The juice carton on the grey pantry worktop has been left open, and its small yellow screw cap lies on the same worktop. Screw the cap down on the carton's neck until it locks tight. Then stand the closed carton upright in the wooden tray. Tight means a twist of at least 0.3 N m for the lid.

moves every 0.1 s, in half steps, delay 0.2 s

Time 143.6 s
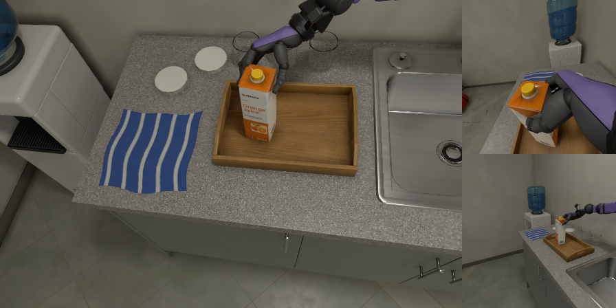C560 R497651377474564428407503536064t514512623i521594622m503588623r487587620l471600599e613600394

hold
hold
hold
hold
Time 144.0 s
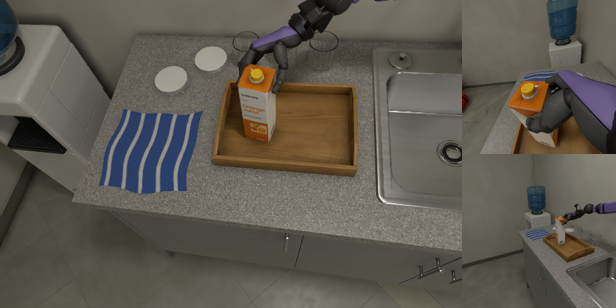C560 R497650377474564428407503536064t514512623i521594622m503588623r487587620l471600599e613600394

R498500501
R498504501
R498506501t508541486
R498506501
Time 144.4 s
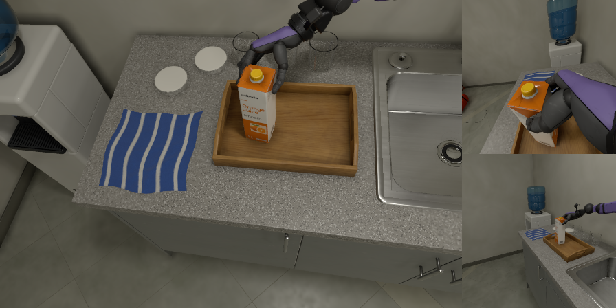C560 R497651377474564428407503536064t514512623i521594622m503588623r487587620l471600599e613599394

R498506501
R501508502
R502512499
R502496499t503542486i499486502m500487499r501497500
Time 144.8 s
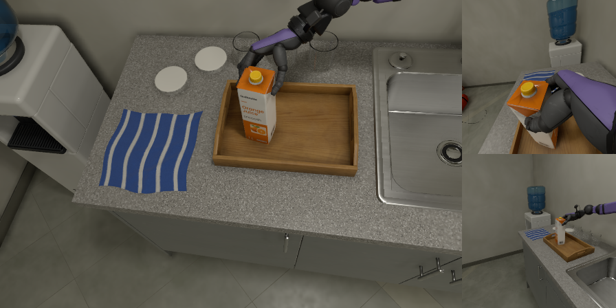C560 R497652377474564428407502536064t517512623i521594622m503588623r487586620l471600599e612599395

hold
R499496498
hold
hold
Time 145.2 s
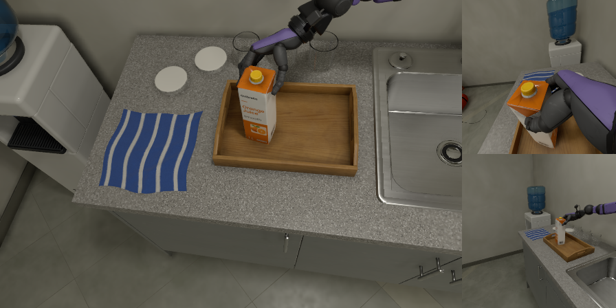C560 R497652377474564428407502536064t516512623i521594622m503588623r487586620l471600599e613599395

hold
R499502498t502524495i500493501m500492499r501498500
Rt500502500i500499500m500499500r500499500
Rt500499500i500501500m500502500r500502500
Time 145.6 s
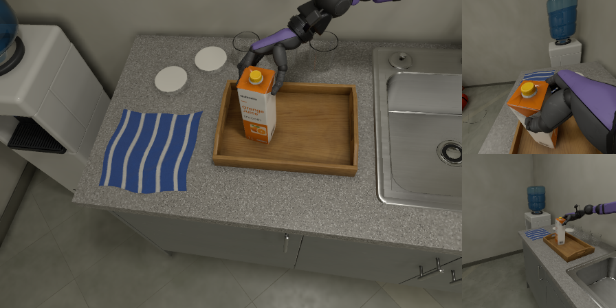C560 R497652377474564428407502536064t516512623i521594622m503588623r487586620l471600599e612599395

R502504499t500499500i500503499m500503500r500503500
Rt501499500i500504499m500504500r500505500
R501500502t500492500i500507498m500507500r500508500
R501496504t500481499i500507498m501514500r500515500l500501499
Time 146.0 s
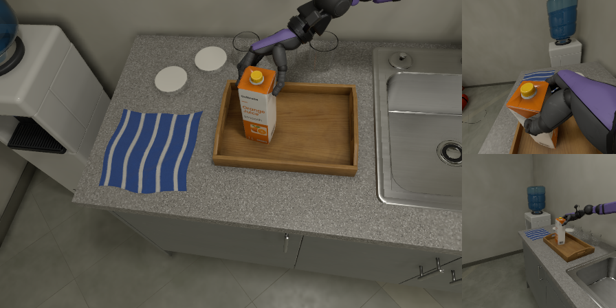C560 R497652377474564428407502536070t516508623i521595621m503589623r487588620l471600599e612599395

R502494506r500513499l500502499
R502488506t499490499l500501500
R503482510r500503499l500501500
R507468518
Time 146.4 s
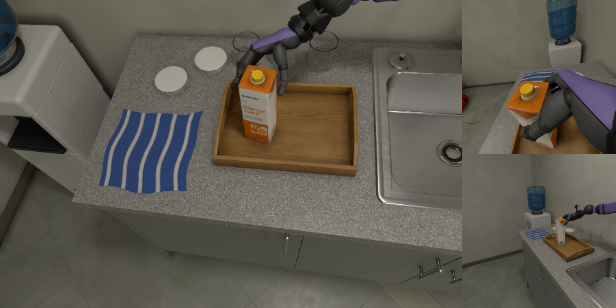C560 R497652378474564428407502536093t516492623i521603619m504602623r487603621l471601599e613599395

R510452525t500501500
R511428527
R509412524
R505412519
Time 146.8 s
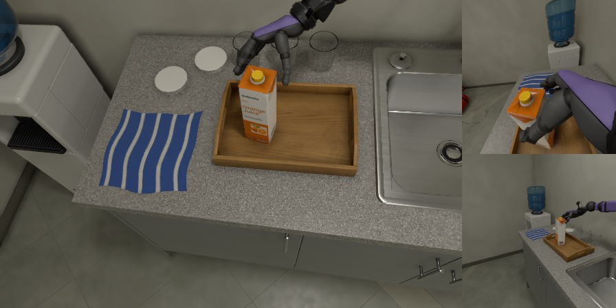C560 R498645381474564428407503536093t515489622i521603619m504605623r487605620l471601599e615601396

R504424515
R502442509
R502462506
R501480502
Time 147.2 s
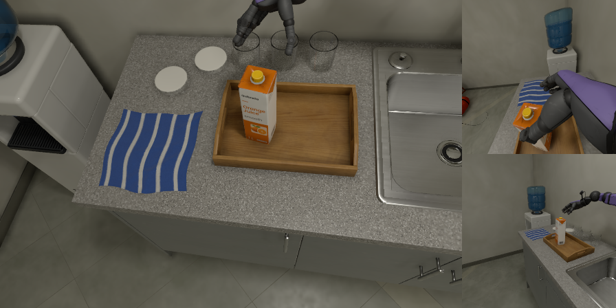C560 R500627386473564428407502536093t515490622i521604619m504605623r487605620l471601598e615600399

hold
hold
hold
R500500500
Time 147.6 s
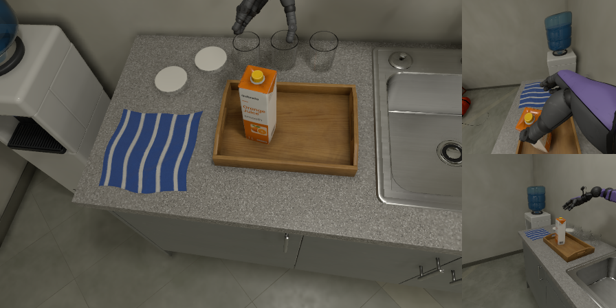C560 R500621386474564428407503536093t515490622i521604619m504605623r487605620l471601598e614599401

hold
R503502500
hold
hold
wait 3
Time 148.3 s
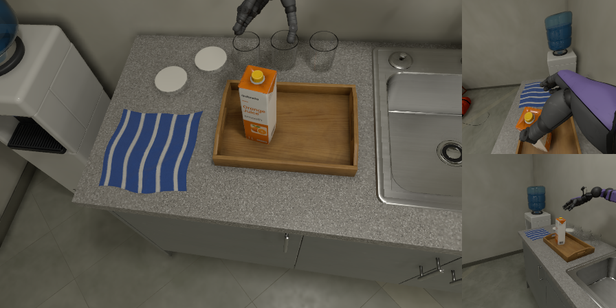C560 R500622386474564428407503536093t515490622i521604619m504605623r487605620l471601598e615599401

hold
hold
hold
hold
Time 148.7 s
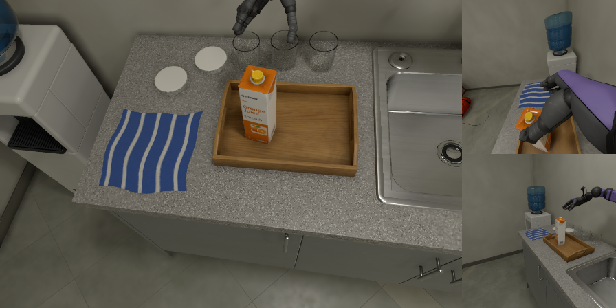C560 R500622386474564428407502536093t515490622i521604619m504605623r487605620l471601598e615599401

hold
hold
hold
hold
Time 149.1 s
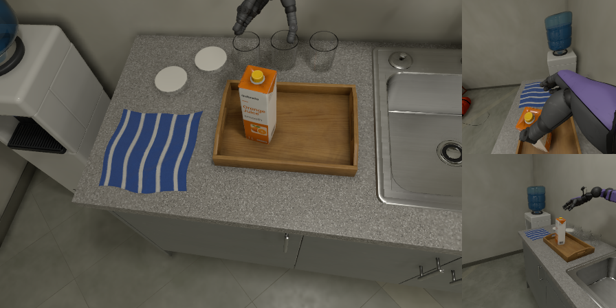C560 R500622386474564428407503536093t515490622i521604619m504605623r487605620l471601598e615599401

done
